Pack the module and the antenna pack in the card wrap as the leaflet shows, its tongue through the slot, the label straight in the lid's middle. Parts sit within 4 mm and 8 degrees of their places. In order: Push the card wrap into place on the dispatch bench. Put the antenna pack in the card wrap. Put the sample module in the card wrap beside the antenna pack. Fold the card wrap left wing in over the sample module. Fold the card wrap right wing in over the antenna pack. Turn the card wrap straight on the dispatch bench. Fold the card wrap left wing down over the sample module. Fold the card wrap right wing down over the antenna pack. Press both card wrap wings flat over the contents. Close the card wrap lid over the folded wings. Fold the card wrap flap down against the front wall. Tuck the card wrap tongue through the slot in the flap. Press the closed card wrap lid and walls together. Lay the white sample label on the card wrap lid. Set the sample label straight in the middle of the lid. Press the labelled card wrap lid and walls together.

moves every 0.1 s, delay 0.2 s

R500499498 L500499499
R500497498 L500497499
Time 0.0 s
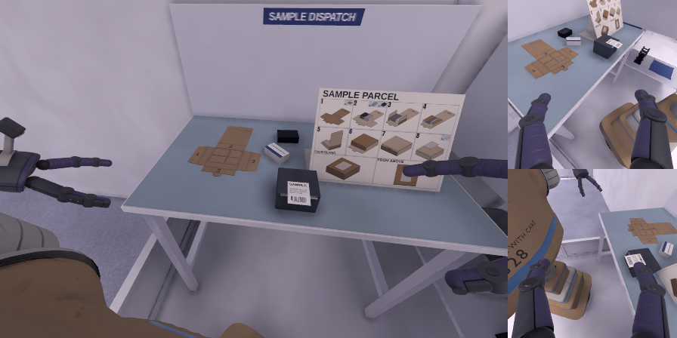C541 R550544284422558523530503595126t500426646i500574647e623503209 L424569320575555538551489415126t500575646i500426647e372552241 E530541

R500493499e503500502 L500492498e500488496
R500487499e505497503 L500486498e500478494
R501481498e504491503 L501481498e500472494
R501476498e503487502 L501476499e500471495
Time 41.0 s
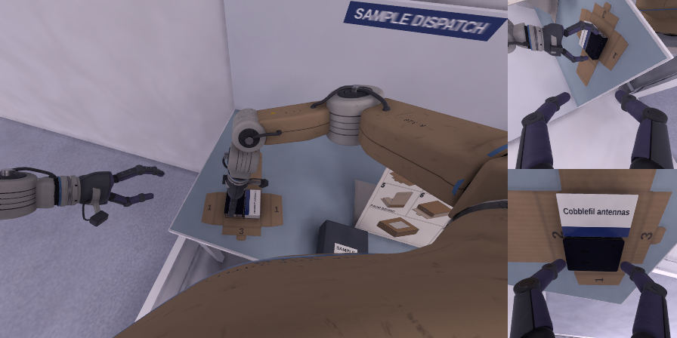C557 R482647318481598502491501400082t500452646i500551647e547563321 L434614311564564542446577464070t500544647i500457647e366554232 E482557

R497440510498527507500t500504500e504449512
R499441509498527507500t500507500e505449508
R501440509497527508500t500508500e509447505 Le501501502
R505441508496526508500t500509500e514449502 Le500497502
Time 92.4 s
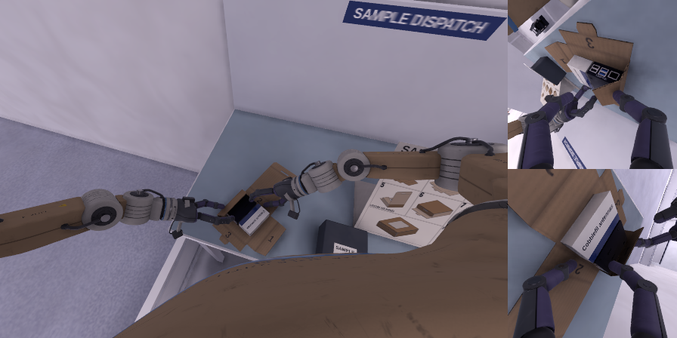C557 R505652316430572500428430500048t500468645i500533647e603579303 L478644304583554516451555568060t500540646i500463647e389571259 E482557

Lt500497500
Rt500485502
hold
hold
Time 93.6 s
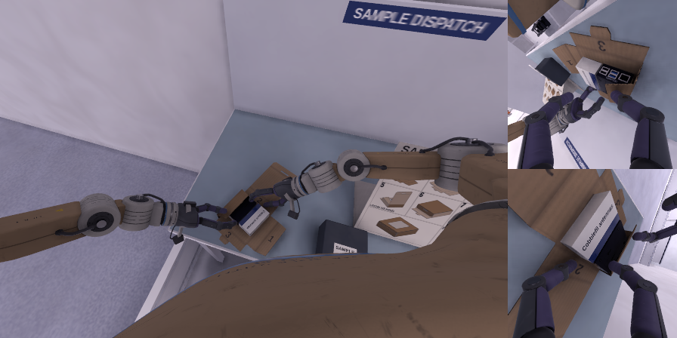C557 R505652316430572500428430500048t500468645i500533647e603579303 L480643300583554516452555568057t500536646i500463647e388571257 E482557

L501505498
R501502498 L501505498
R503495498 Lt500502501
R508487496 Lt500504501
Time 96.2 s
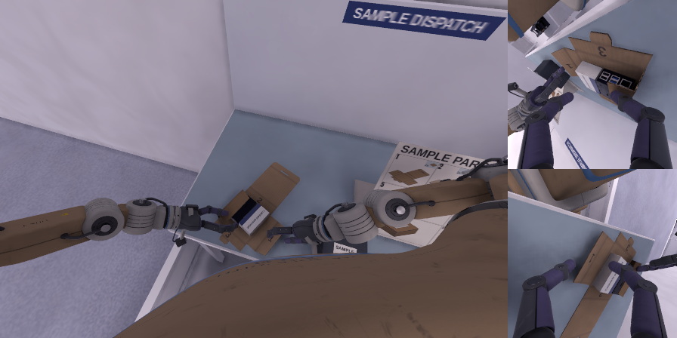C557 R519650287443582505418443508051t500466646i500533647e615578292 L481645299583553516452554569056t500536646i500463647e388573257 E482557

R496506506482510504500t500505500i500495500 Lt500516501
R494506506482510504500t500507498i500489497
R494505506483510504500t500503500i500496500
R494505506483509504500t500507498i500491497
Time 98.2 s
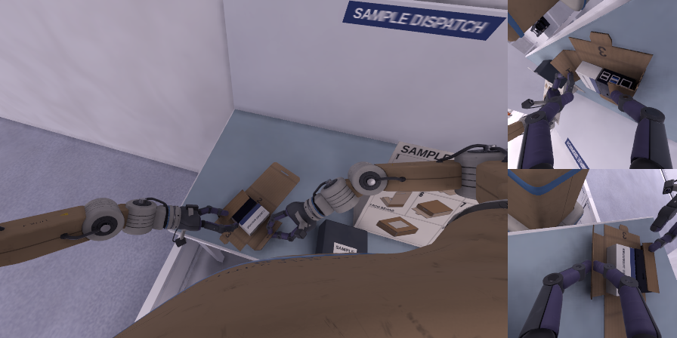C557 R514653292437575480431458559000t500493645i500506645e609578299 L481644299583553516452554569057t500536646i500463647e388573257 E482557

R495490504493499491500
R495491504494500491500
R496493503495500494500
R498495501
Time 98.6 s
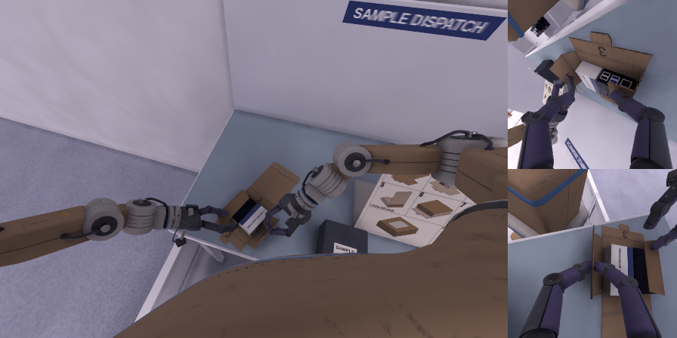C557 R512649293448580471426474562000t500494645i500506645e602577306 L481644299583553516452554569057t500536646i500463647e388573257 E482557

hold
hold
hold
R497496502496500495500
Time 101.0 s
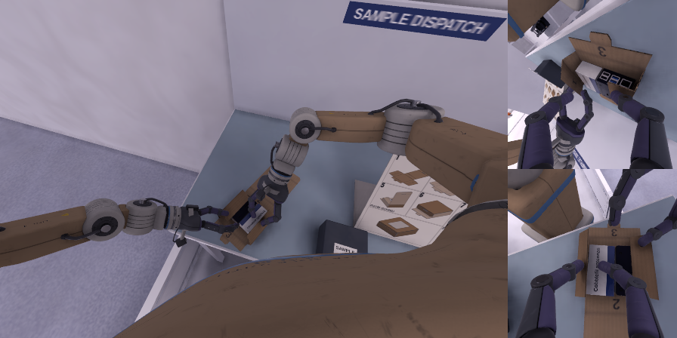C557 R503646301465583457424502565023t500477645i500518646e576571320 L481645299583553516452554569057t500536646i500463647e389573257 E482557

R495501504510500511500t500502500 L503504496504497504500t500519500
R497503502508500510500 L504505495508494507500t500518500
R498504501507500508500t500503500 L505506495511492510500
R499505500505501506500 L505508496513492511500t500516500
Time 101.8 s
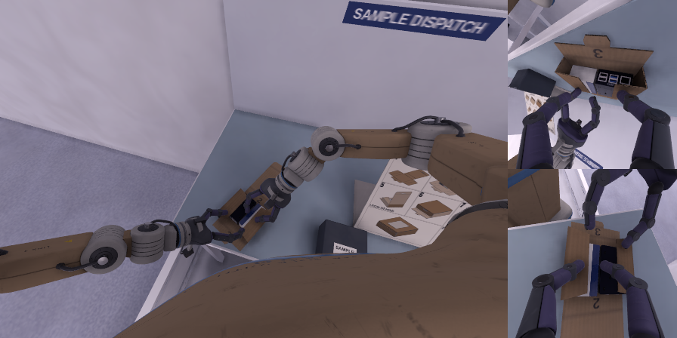C557 R499648304444579474428469562023t500480646i500520647e589576314 L484647298568560542434525571071t500547646i500459647e388578252 E482557

L502507498510493507500t500502500
Rt500499501 L501505498507495506500t500500501
R501499500501499500500t500493501i500506500 L500503498504496504500t500498501
R503492502506495503500t500482501i500513500 Lt500496500
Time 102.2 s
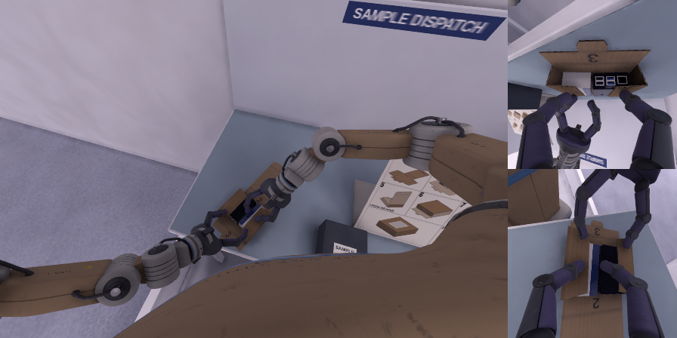C557 R499648304444579474428469562022t500481646i500520647e590576314 L485649298555559559426504567075t500550646i500459647e393586247 E482557

R507485506510490506500t500481500 Lt500496500
R512483511512489507500t500488499 L500501498500500500500t500494500i500510499
R516486516511489507500t500500499 L500501498t500486499i500522497
R518489519511489507500t500504500 Lt500478497i500529493
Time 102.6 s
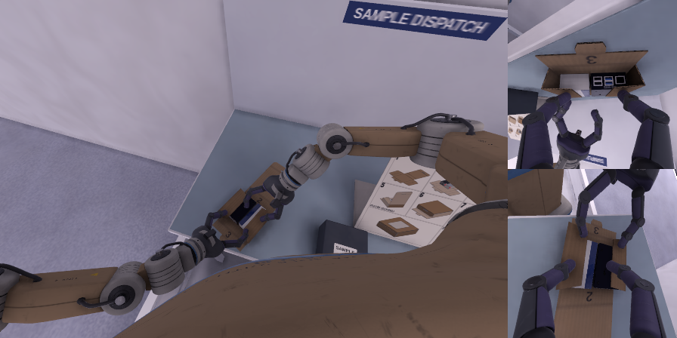C557 R501644306442578476424460552051t500463646i500531647e593574314 L485650297553559561424500565072t500547646i500459647e395588246 E482557

R519490520511489507500 Li500516496
R519490519511489506500 Lt500503500i500483503
R519490518511489506500 Lt500514502i500475505
R517493517510490506500
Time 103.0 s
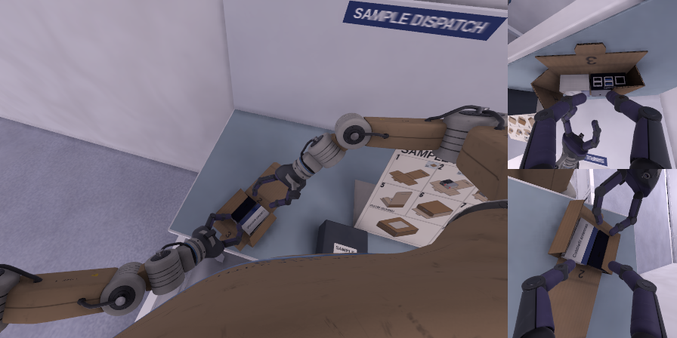C557 R509639315438576479423445531050t500466646i500532647e600569313 L485650297553559561424500565028t500528644i500483642e395589245 E482557

R515496518509491506500 Lt500505500
R514498518508492505500
R515500519508492505500 Lt500499500i500499500
R520505527508493504500
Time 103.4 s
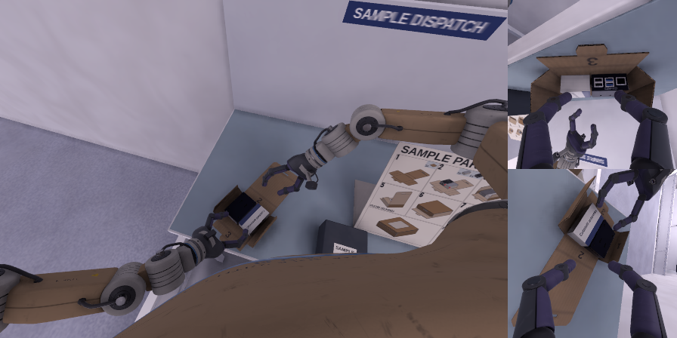C557 R516637323434573481425435512050t500466646i500532647e606564311 L485650297553559561424500565066t500542646i500460647e395589245 E482557

R523509535507493504500
R525511539507493504500
R525512539508493504500
R523512536507494503500
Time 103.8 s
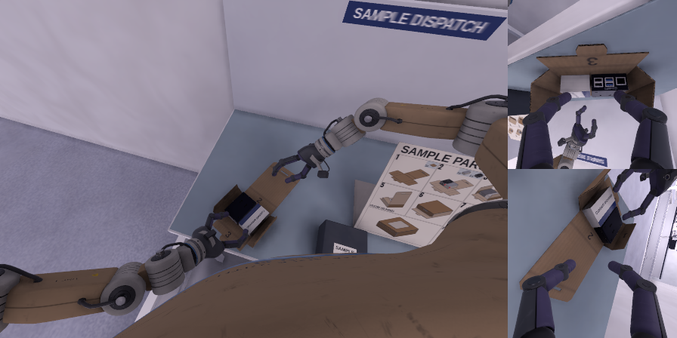C557 R524640336431570481429430497050t500466646i500532647e606563312 L485650297553559561424500565066t500542646i500459647e395589246 E482557

R522511534506495503500
R514506522505497502500
R507502510
R502500502
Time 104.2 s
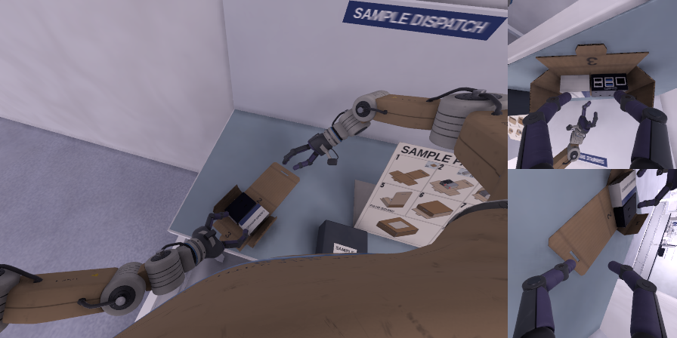C557 R534645351429568481434426485050t500466646i500532647e597563317 L485650297553559561424500565066t500542646i500459647e395589245 E482557

hold
R499498498
hold
hold
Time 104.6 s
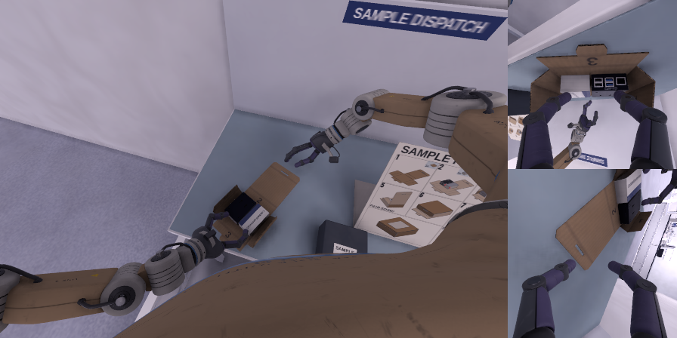C557 R535646352429568482434427483050t500466646i500532647e594563318 L485650297553559561424500565066t500542646i500459647e395589245 E482557

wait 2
R499498497500499500500
L499499499
hold
R499498498
hold
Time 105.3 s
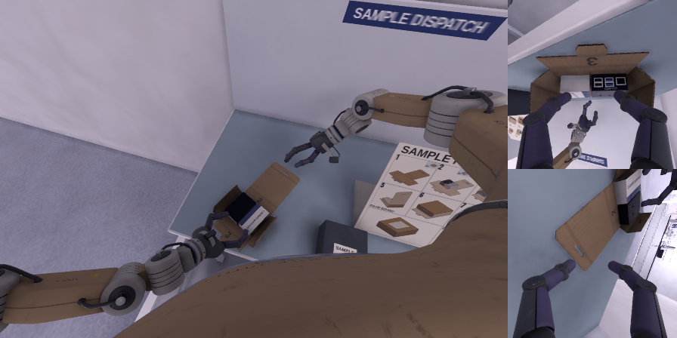C557 R535646352429568481434427483050t500466646i500532647e594563318 L485650297553559561424500565066t500542646i500459647e395589245 E482557

hold
R484494485501497495500t500510500i500494500e506494498
R469489471503495491500e511490500 L499498499
R464488462504493490500t500505500i500494500e507493500 L497492501498500498500
R468491459503493492500t500503500i500494500e502498499 L496486504496500496500
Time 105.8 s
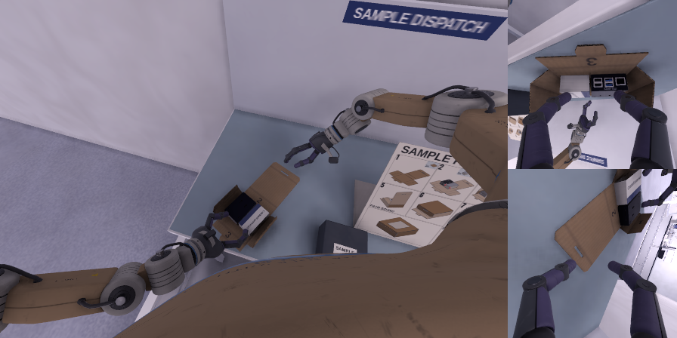C557 R533645350431570480433428481046t500469646i500531647e595562318 L485650297553559561424500565066t500542646i500459647e394589245 E482557

R478496455t500505499i500493498e507503495 L492479510494499493500
R488498450t500501500i500499500 L489474515493500491500
R502501449499501502500i500499500 L483478521493500492500
R510502449498503505500i500501501 L480487525494500493500
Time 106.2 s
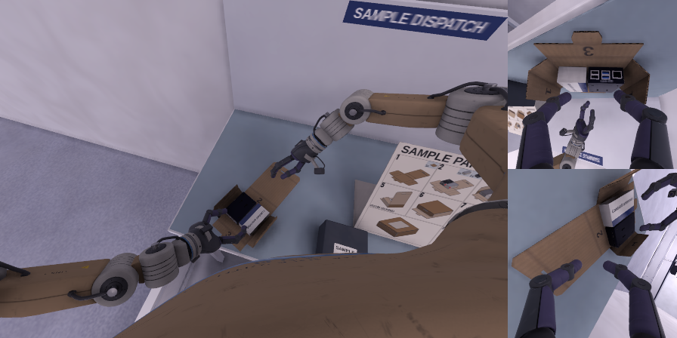C557 R520642334441578478427437473030t500477646i500523647e599561317 L483645300555559559424508564066t500542646i500459647e391584247 E482557

R510504447498505507500 L483500524496500496500
R503504447497506509500 L489510517498501498500
R489504452497505508500 L496516508
R477503460498504506500 L500518501
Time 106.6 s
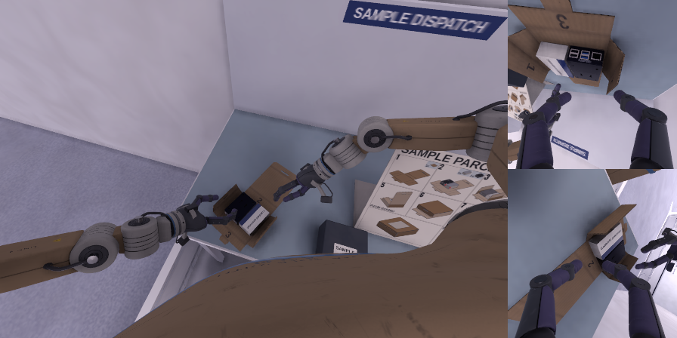C557 R522643313437575480429433477030t500476646i500523647e611563307 L476640309561558554425520563066t500542646i500459647e385576250 E482557

R476501476 L503512497
R481499490 L506505494e506504502
R486497503 L508498491e504502502
R487496509 L511496489e503503500
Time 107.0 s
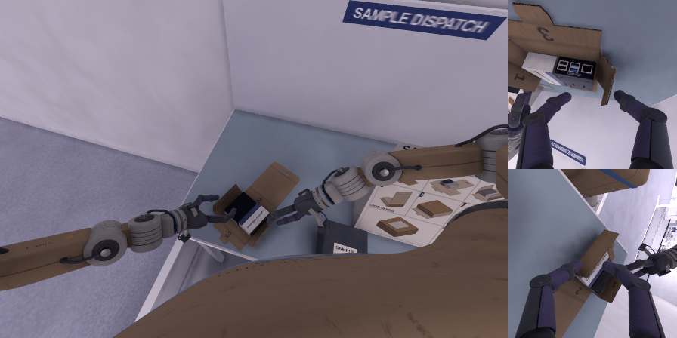C557 R516645297430569482434427483031t500476646i500523647e613569302 L476647311562558553426521564066t500542646i500459647e388579251 E482557

R486494511 L512495488e503503500
R486494510 L510495490
R487494510t500501500 L507496492
R489496508 L504497495
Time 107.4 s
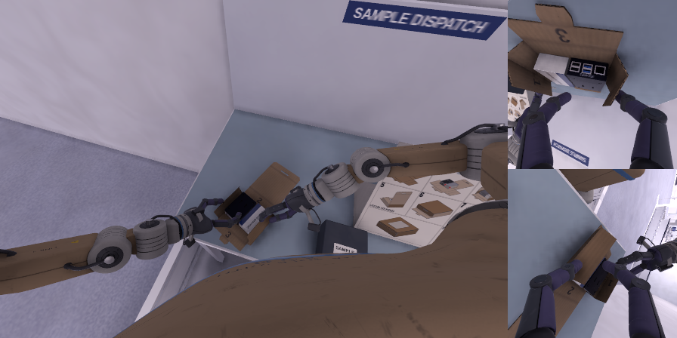C557 R510644300429568481434427483031t500476646i500523647e609571305 L480646308562558553425521563066t500542646i500459647e389580251 E482557

R491498507 L502498497
R492501505
R494504504
R496506503t500499500
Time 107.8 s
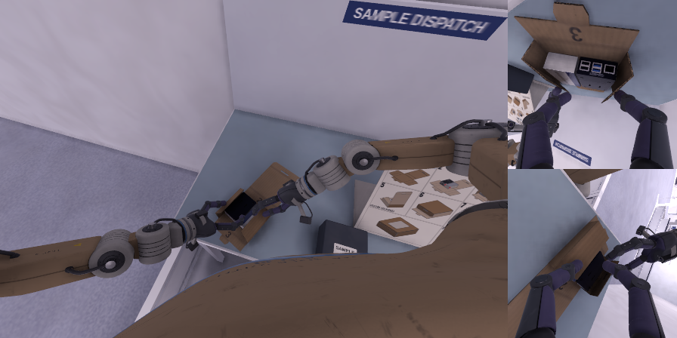C557 R505643304429568481434427483030t500477646i500523647e605571308 L482645306562558553426521563066t500542646i500459647e390581251 E482557

R497506501
R498505500e495501503 L499499498
R499503499 L497499495
Rt500498501 L495499492
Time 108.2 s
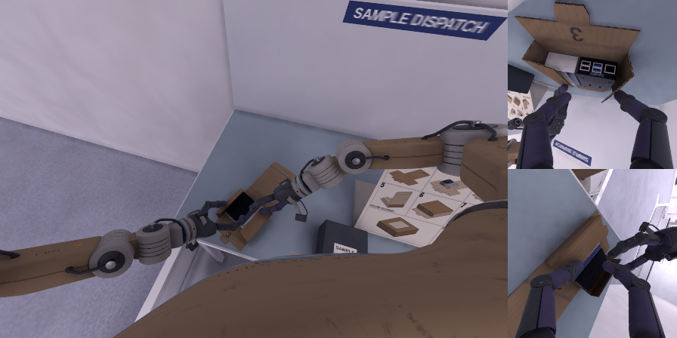C557 R503645305429568481434427483029t500477646i500523647e602573309 L482645306562558553426521563066t500542646i500459647e390581251 E482557

L494499490t500499499
L494499491
Rt500496502 L496499494
L498499497
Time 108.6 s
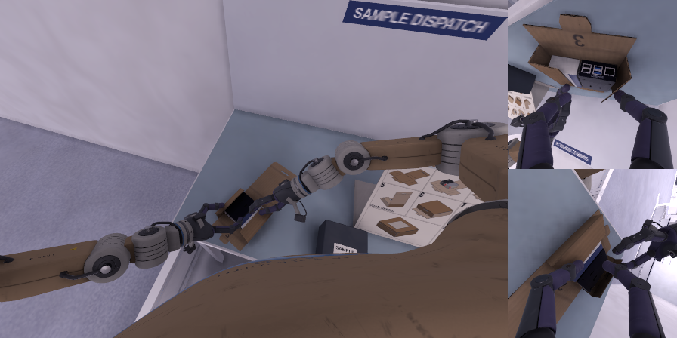C557 R503646305429568481434427483028t500479645i500523647e602573309 L481645303562558553426521563066t500542646i500459647e388581249 E482557

Rt500495501
Lt500499501
Rt500494501
Lt500500501
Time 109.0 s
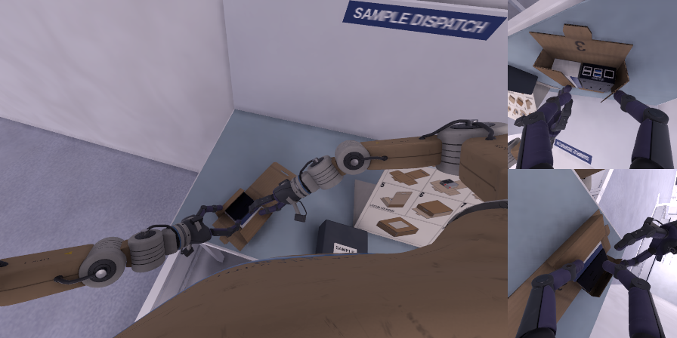C557 R503646305429568481434427483028t500479646i500523647e602573309 L480645302562558553426521563065t500541645i500459647e387581248 E482557

Rt500494502
Rt500494502
Rt500493502
Lt500502500i500498500
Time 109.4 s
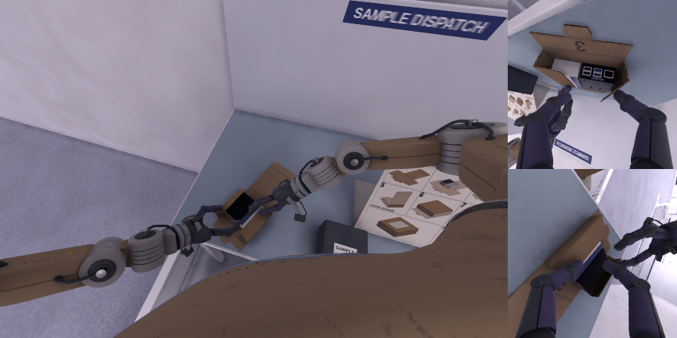C557 R503646305429568481434427483029t500478646i500523647e602573309 L479645302562558553426521563065t500541646i500459647e387581248 E482557

L503498496
L507498493t500502500
Rt500492502 L509499491501500501500t500501499
L508501492502500503500
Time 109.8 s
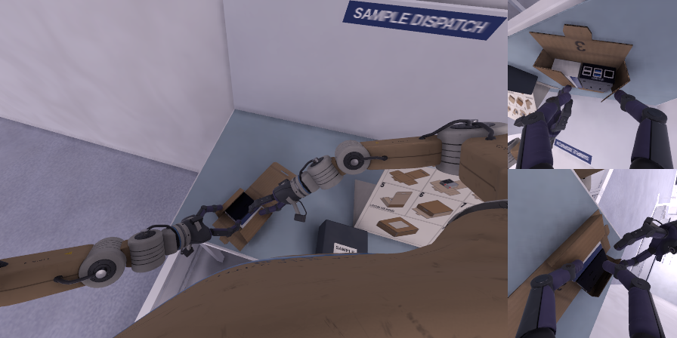C557 R503646305429568481434427483029t500478646i500523647e602573309 L480645302562558553426521563068t500543646i500458647e387581248 E482557

L507504493504500504500
L506507494506500506500
Rt500492501 L505508495506500507500
Rt500491501 L503508496506500506500
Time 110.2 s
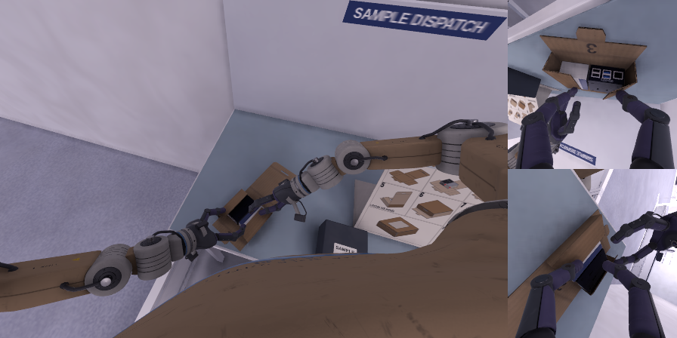C557 R503646305429568481434427483029t500478646i500523647e602573309 L483646299560558555425516564070t500545646i500458647e390584247 E482557

L502507497505499506500t500499501
L501506497504499505500t500499501
Rt500492502 L500505498502500504500
Rt500489502i500502500 L500504498
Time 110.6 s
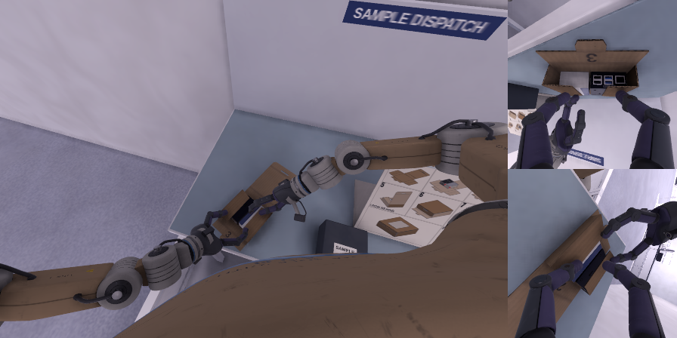C557 R503646306429568481434427483030t500477645i500523647e601573310 L485649298554559560424504565070t500544646i500458647e394588246 E482557

R502495501t500480501i500510500 L500504498499500500500t500498500
R503486503t500478501
R507483515501498497500t500480500
R512485531502497494500t500488500
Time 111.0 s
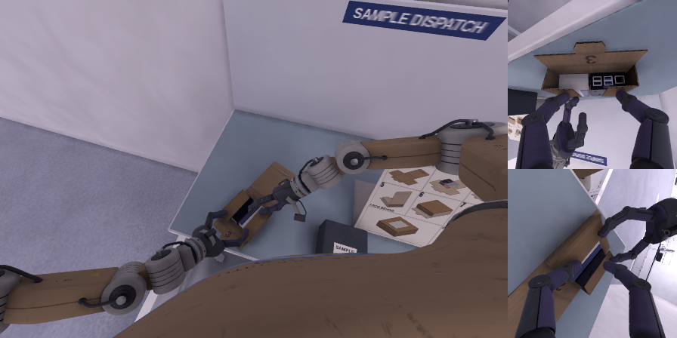C557 R503645306429568481434427483037t500473646i500526647e602572310 L485649298552558562424499565071t500544646i500457646e395589245 E482557

R515489542502496494500t500501500 Lt500497500
R517494546501497495500t500510500
R517498541501498497500t500512500
R514500530 Lt500497501
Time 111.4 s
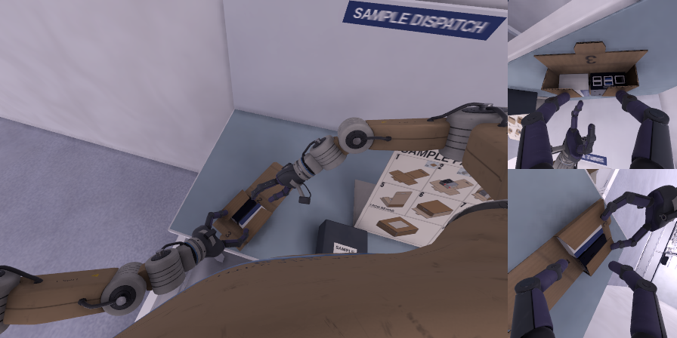C557 R507639317434573481430431479062t500454646i500533647e601566314 L485649298552558562424500565071t500544646i500457646e395589245 E482557

R513501523
R513502522500500500500
R514503521500500501500
R515503521500501501500 Lt500497500i500500501
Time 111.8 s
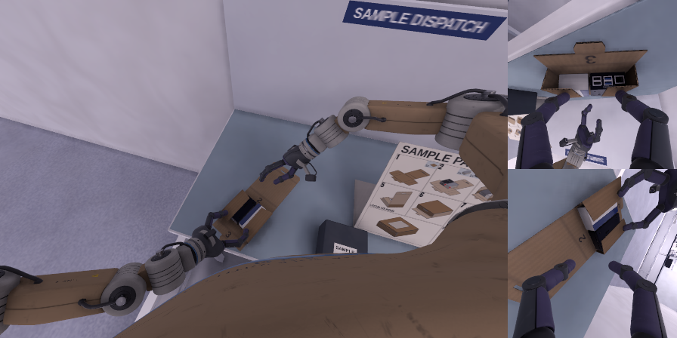C557 R514640332436574480429433477051t500466646i500533647e599563317 L485649298552558562424499564071t500544646i500457646e395589245 E482557

R517503520500501502500
R517503520500501502500
R522505524499501503500 Lt500497500
R527508530498501505500
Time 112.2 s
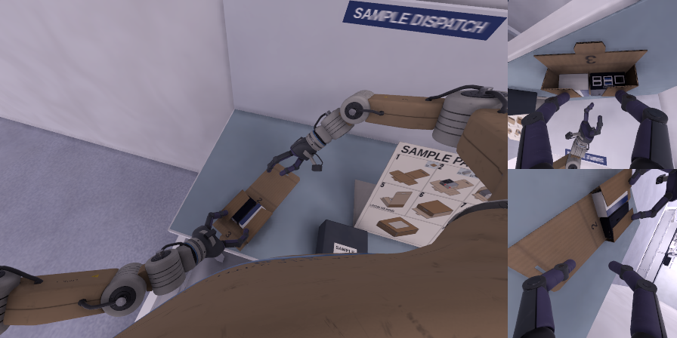C557 R520641341434573480431431478051t500466646i500533647e598562318 L485649298552558562424499564070t500544646i500457647e395589245 E482557

R524507527499500504500
R517505519500500502500
R509503510
R504501504
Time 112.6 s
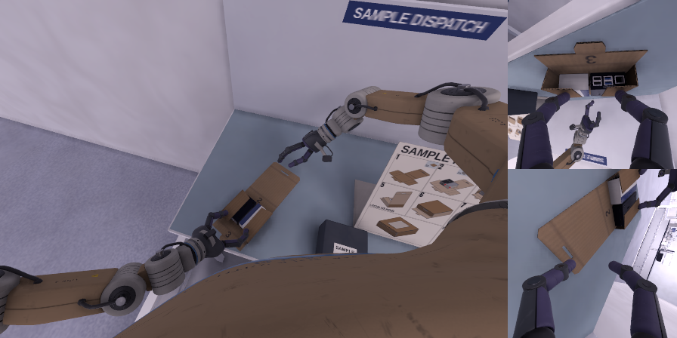C557 R530644352430568479435427480051t500466646i500533647e590562321 L485649298552558562424500565070t500543646i500457647e395589245 E482557

Li500501500
R501499499 Lt500497499
hold
hold
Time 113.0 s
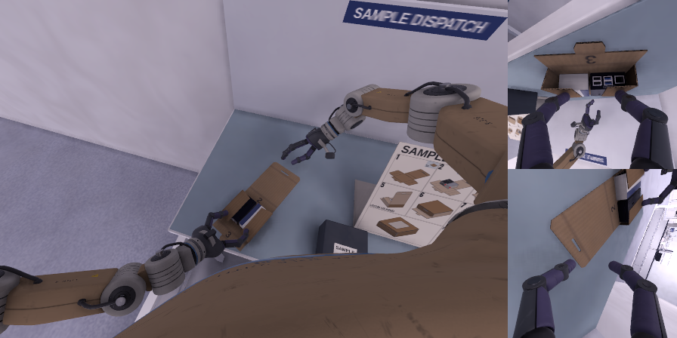C557 R532645355430568479435426480051t500466646i500533647e586563322 L485649298552558562424500565070t500543646i500457647e395589245 E482557

Lt500498500
hold
R498503497
R496510495
R495514494 Lt500499501
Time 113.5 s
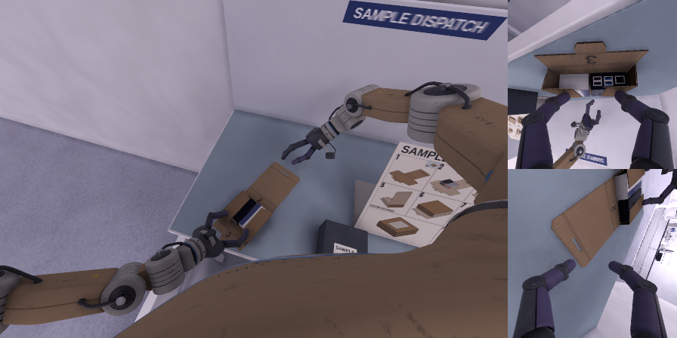C557 R532646355430568479435427480051t500466646i500533647e586563322 L485649298553558562424500565069t500543645i500457646e395589245 E482557

R496513495
R497509496
R496504495
R496500494
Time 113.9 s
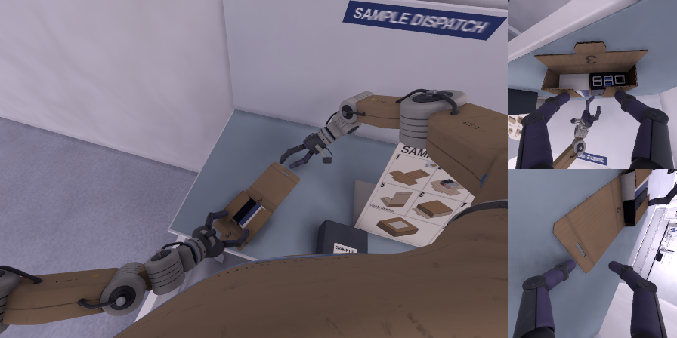C557 R531651354430568479435427480051t500466646i500533647e583566321 L485649298552558562424500565069t500543646i500457647e395589245 E482557

R495499493
R496496493 L499504499t500500501i500500501
R496491493
R497484494
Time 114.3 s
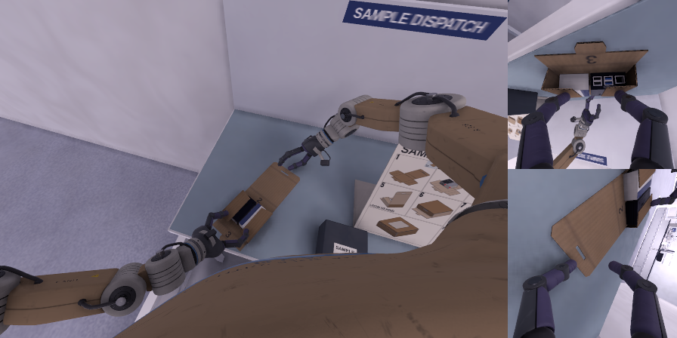C557 R530652353430568479435427480050t500467646i500533647e584567321 L485649298552558562424500565069t500543646i500457647e395589245 E482557

R497476494 Li500500499
R495470493t500504500 Lt500501500i500500499
R493465491t500505500
R490462488t500506500e521482497
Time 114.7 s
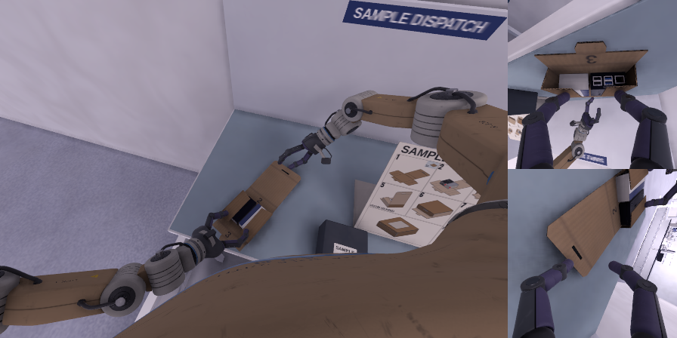C557 R529647352430569480434427480054t500463646i500533647e590564320 L485649298552558562424499565069t500543647i500457647e395589245 E482557

R487462485t500507499 Lt500501500i500500501
R484463481
R482466479t500506499
R481467478 Li500500501
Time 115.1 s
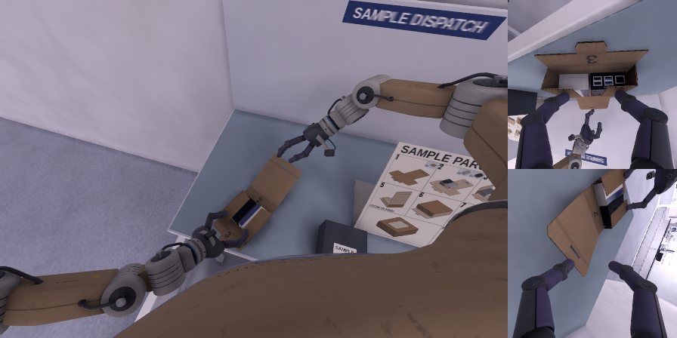C557 R526632349430569480434428480052t500465646i500533647e599557318 L484650298552559562423499564070t500543646i500457646e395589245 E482557

R481471478
R491478489t500499500
R510489510t500497501
R521505524
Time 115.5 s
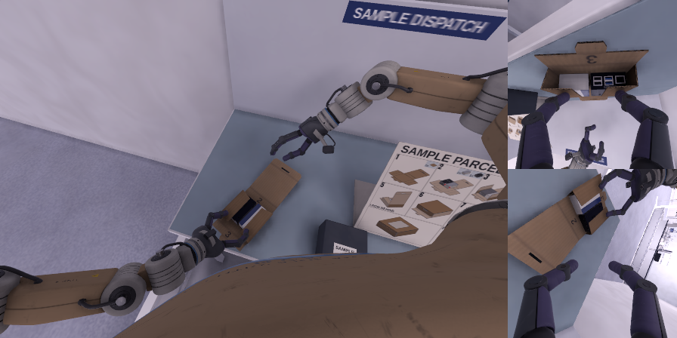C557 R519619340430569479434427480047t500470645i500533647e605553316 L485650298552558562424500565070t500543646i500457647e395589245 E482557

R520524523t500498500
R517536520 Li500501500
R517541519t500499500
R513540514
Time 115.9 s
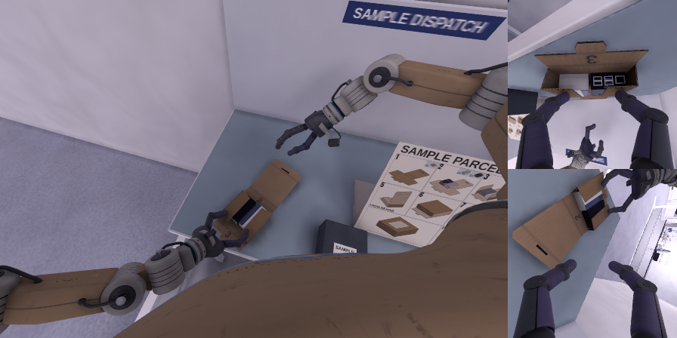C557 R525621347430568479435426481049t500467646i500533647e603553318 L485650298552558562424500565070t500544646i500457647e395589245 E482557

R507540507
R503539502
R501537501
R500529500
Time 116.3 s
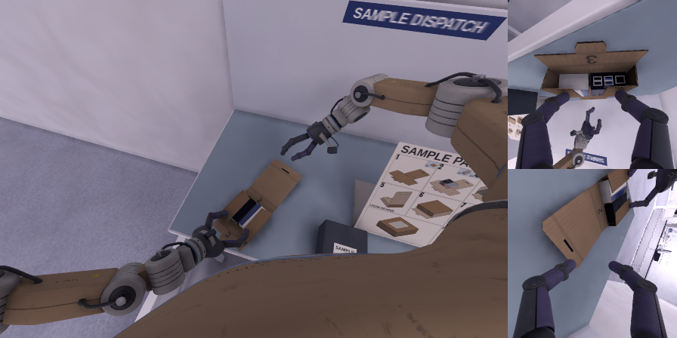C557 R531639354429567478435426481050t500466646i500533647e592560321 L485650298552558562424499565070t500544646i500457647e395589245 E482557

R500515500
R500506499
hold
hold
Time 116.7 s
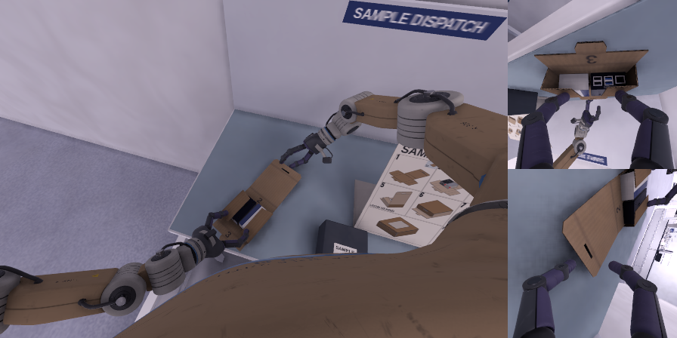C557 R531651354430568478435426480050t500466646i500533647e582566321 L485649298552558562424500565070t500544646i500457647e395589245 E482557

Li500502500
hold
R494499492
R484499481
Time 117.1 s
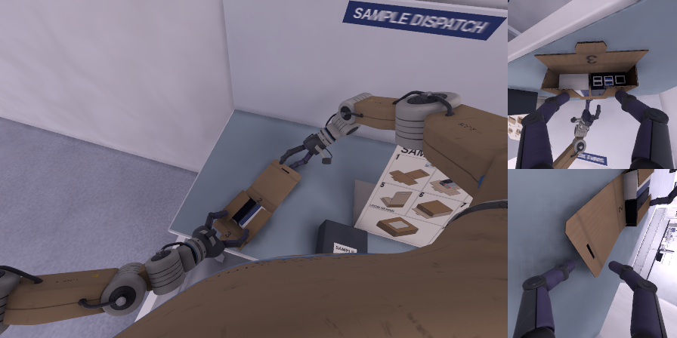C557 R531651354430568479435427480050t500466646i500533647e582567321 L485650298552558562424499565070t500544646i500457647e395589245 E482557

R482490477
R486474481
R490462486e529483495
R489457487
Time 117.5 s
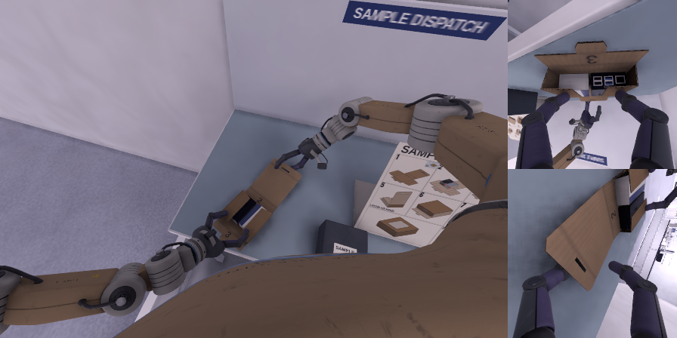C557 R526649348430568479435427480050t500466646i500533647e589567319 L485650298552558562424499565070t500544646i500457646e395589245 E482557

R487458484
R484460481
R481463478
R478466475
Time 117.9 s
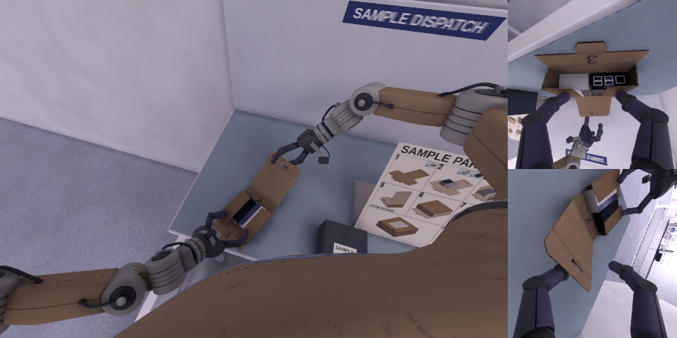C557 R521633342430569480434427480051t500466646i500533647e600561317 L485650298552558562424499565070t500544646i500457646e395589245 E482557

R476471472
R474476469t500501500
R472481467
R472486466
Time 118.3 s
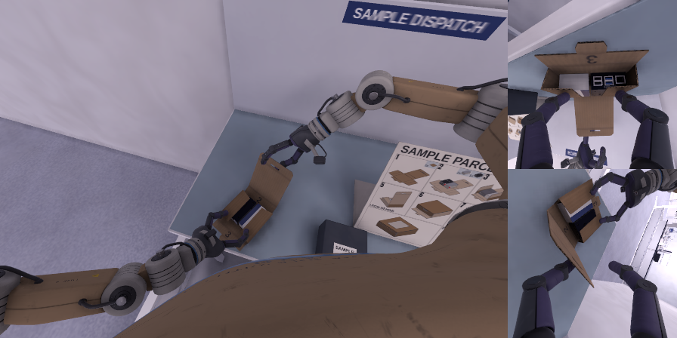C557 R512619332430569480434427480051t500466646i500533647e605558315 L485650298552558562424499565070t500544646i500457646e395589245 E482557

R471492465 Lt500499500
R471498466t500501499
R473505468
R474511469e481514504
